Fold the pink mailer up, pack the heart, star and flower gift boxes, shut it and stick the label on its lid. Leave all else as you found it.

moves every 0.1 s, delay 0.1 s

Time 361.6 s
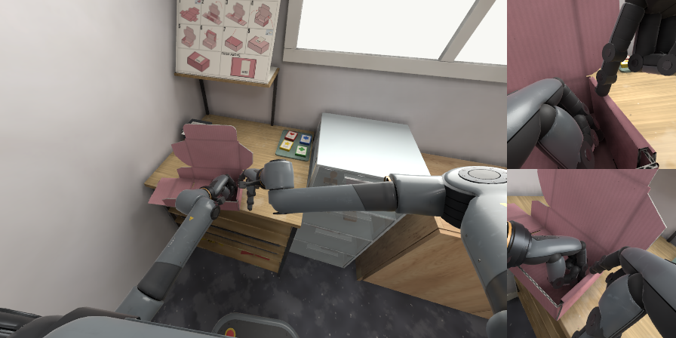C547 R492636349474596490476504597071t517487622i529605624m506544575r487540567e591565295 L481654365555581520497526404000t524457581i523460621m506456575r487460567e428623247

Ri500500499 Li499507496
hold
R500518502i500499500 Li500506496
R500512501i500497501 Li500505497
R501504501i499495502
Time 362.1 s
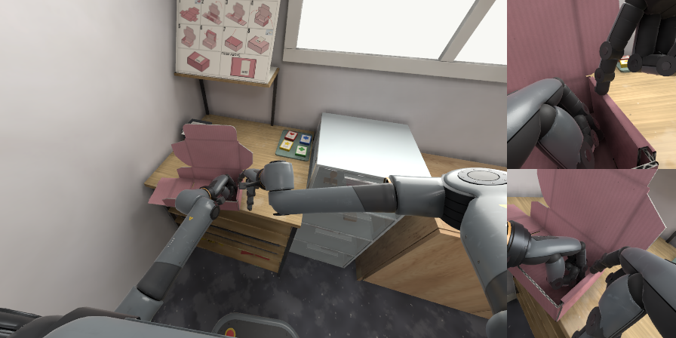C547 R492636348474596490476504597071t517487622i529606623m506544575r487540567e591565295 L481654365555581520497526404000t524457581i523460621m506456575r487460567e428623247

R501496502493500498500i499492503
R503490501495502499500i499490503
R510490501498507502500i499491502 Li500503498
R516496503500512505500i500503499e514503490
R513509508501515507500i501509498e509515490
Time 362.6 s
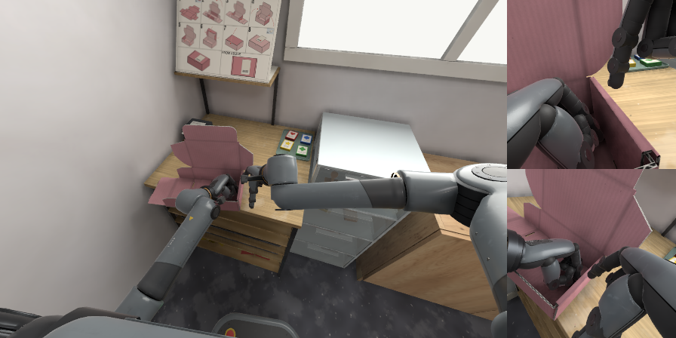C547 R496632348472595488483507598066t517487622i528595626m506544575r487540567e593562293 L482653364556581520497526403000t524456581i523461620m506456575r487460567e428623246

R506519514502516507500i501509498
R499527519502517507500
R496529521502516507500 L502511497i500504498
R491526519502513506500 L501507496500502498500
R488520516502510504500e481522501 L501503495500503498500
